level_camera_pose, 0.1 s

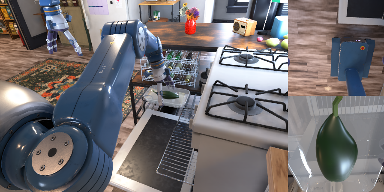R 69 510 744, 24 97 -11, 41 1 91, 125, tips 0 -74 145, 12 67 147, -12 68 147. L -353 277 779, 0 100 0, 91 0 -40, 126, tips 0 75 145, 12 -74 147, -12 -74 147. Camera 1373, -4 56 83, 100 7 0
R517627436524597489541501591125t500500500i500500500m500500500 L412569445500600500591500460126t500500500i500500500m500500500

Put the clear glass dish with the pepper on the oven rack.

R517632436524596489541500591110t500530506i500479504m500476504 L412574445500600500591500460126
